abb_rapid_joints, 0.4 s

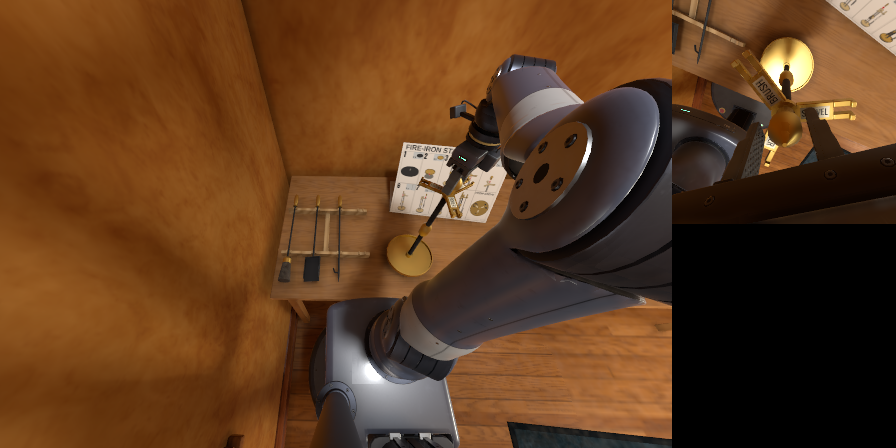R joints 23 9 91 0 82 -63, 382 -133 433, -2 1 -100, 64 -77 -2, 45. Torso joints 583. Base. Head 0 57. Camera 10 153 835, 54 0 -84, 0 -100 0
MoveAbsJ [22.7,9.0,90.7,0.3,81.6,-62.6], vmax, fine, tool0;
g_MoveTo 44.8;
Set_torso [583.0];
Set_base [0.0,0.0,0.0];
Set_head [-0.1,57.3];

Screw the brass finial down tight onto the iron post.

MoveAbsJ [22.6,8.9,90.6,0.0,81.7,-103.3], vmax, fine, tool0;
g_MoveTo 40.8;
